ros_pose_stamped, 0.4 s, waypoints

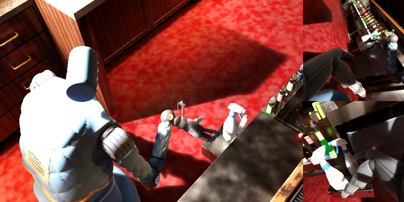R 644 -342 209, 79 -19 -59, -24 -97 0, 96, tips 17 -13 122, 29 106 123, 6 107 125, -18 107 121. L 334 88 77, -29 -96 2, -92 28 29, 96, tips 17 13 122, 29 -106 123, 6 -107 125, -18 -107 121. Camera -123 -912 1626, 38 50 -78, 69 -71 -11
right_pose: {position: {x: 0.6444, y: -0.3421, z: 0.2094}, orientation: {x: 0.884, y: -0.109, z: 0.451, w: 0.054}}
right_gripper: {position: 0.0960}
right_thumb: {thumb_x: 0.0169, thumb_y: -0.0127, thumb_z: 0.1219}
right_index: {index_x: 0.0291, index_y: 0.1060, index_z: 0.1235}
right_middle: {middle_x: 0.0056, middle_y: 0.1070, middle_z: 0.1246}
right_ring: {ring_x: -0.0180, ring_y: 0.1068, ring_z: 0.1211}
left_pose: {position: {x: 0.3335, y: 0.0877, z: 0.0766}, orientation: {x: 0.494, y: -0.497, z: 0.337, w: 0.628}}
left_gripper: {position: 0.0960}
left_thumb: {thumb_x: 0.0168, thumb_y: 0.0126, thumb_z: 0.1220}
left_index: {index_x: 0.0291, index_y: -0.1060, index_z: 0.1235}
left_middle: {middle_x: 0.0056, middle_y: -0.1069, middle_z: 0.1246}
left_ring: {ring_x: -0.0180, ring_y: -0.1070, ring_z: 0.1210}

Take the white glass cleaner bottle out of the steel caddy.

right_pose: {position: {x: 0.7574, y: -0.3798, z: 0.1224}, orientation: {x: 0.868, y: -0.198, z: 0.443, w: 0.103}}
right_thumb: {thumb_x: 0.0168, thumb_y: -0.0127, thumb_z: 0.1219}
right_index: {index_x: 0.0291, index_y: 0.1059, index_z: 0.1235}
left_pose: {position: {x: 0.3335, y: 0.0877, z: 0.0761}, orientation: {x: 0.495, y: -0.497, z: 0.337, w: 0.629}}
